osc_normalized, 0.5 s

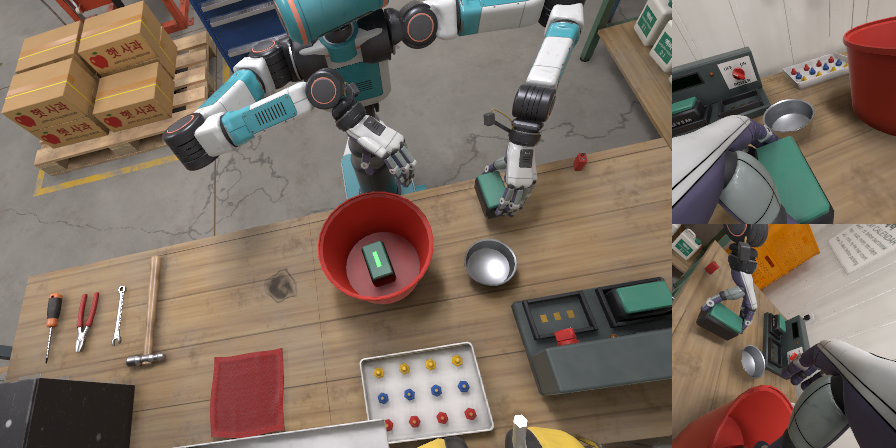R 463 50 262, 38 -7 -92, 47 87 13, 76, tips 15 2 122, 21 93 122, 4 93 123, -13 94 120, -28 93 103. L 475 286 87, 0 -43 -91, -100 -1 0, 93, tips 15 7 123, 21 -104 119, 4 -103 123, -13 -108 118, -28 -99 100. Camera 925 39 1001, -44 -14 -89, 12 97 -22

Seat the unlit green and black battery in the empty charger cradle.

[-0.003, -0.004, 0.000, 0.000, 0.000, -0.002, -0.65, 0.000, 0.000, 0.000, 0.000, 0.000, 0.000, 0.000, 0.000, 0.000, 0.000, 0.000, 0.000, 0.000, 0.000, 0.000, 0.152, 0.035, 0.119, 0.002, -0.008, 0.273, -0.73, 0.000, 0.000, 0.000, 0.000, 0.000, 0.000, 0.000, 0.000, 0.000, 0.000, 0.000, 0.000, 0.000, 0.000, 0.000]
